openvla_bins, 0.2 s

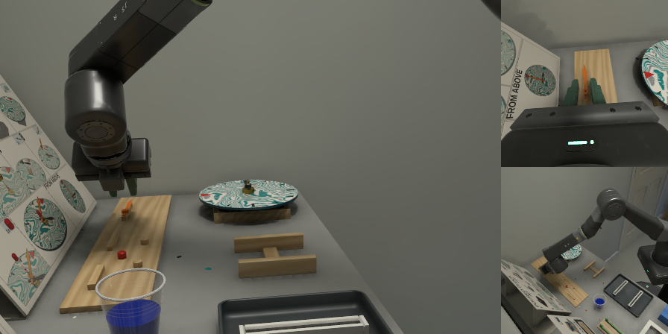R -218 36 819, -7 49 87, 99 -5 11, 22. Camera 275, -3 -97 -23

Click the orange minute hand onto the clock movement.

128 138 130 128 130 128 51
